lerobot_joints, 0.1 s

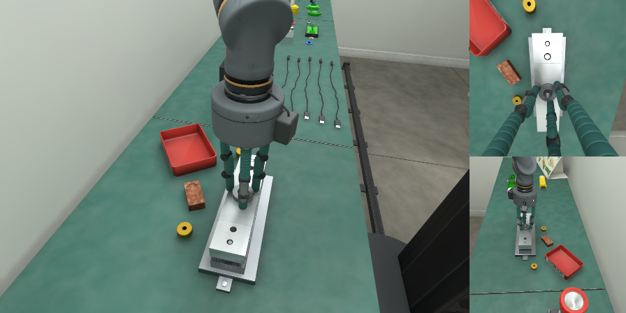R joints -3 -34 58 98 -7 28 -103, 528 236 90, -1 0 -100, -74 -68 1, 39. Torso joints 863. Camera 472 563 462, 16 -73 -66, -97 -24 2
{"j1.pos": -2.6, "j2.pos": -33.7, "j3.pos": 57.7, "j4.pos": 98.3, "j5.pos": -7.2, "j6.pos": 28.3, "j7.pos": -103.4, "grip.pos": 30, "t1.pos": 863.4}

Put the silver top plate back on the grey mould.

{"j1.pos": -2.6, "j2.pos": -33.8, "j3.pos": 59.1, "j4.pos": 98.1, "j5.pos": -6.8, "j6.pos": 26.8, "j7.pos": -102.9, "grip.pos": 23, "t1.pos": 863.7}
